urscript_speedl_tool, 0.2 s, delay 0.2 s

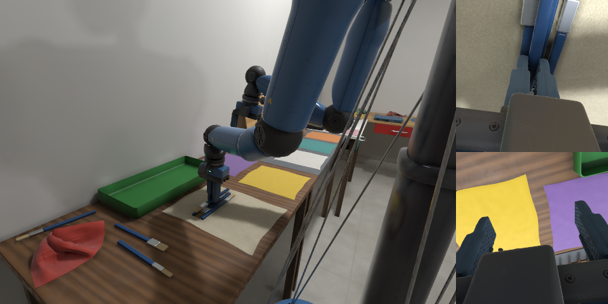R 74 233 931, -12 99 7, -83 -14 53, 94. L -33 424 751, -1 100 0, 84 0 -54, 11. Base. Camera 456, 1 32 95, 100 -4 0

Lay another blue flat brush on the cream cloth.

speedl(in_tool([0.000, 0.000, 0.000, 0.00, 0.00, 0.00]), a=5) # right
rq_move(0) # right
speedl(in_tool([-0.001, 0.000, 0.003, 0.00, 0.00, 0.00]), a=5) # left
rq_move(185) # left
set_base([0.000, 0.000, 0.00])
